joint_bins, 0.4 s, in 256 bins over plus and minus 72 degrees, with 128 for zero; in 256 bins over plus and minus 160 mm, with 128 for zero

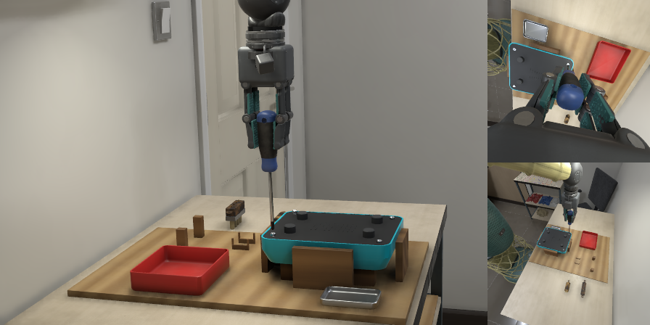R joints 149 1 40 93 -22 -65 141, 687 102 1113, 0 0 -100, 100 -9 0, 31. Torso joints 529. Base. Camera 394 1362 1339, 25 -95 -20, -97 -25 -4

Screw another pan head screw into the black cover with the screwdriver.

116 139 146 128 106 119 61 0 128 128 128 128
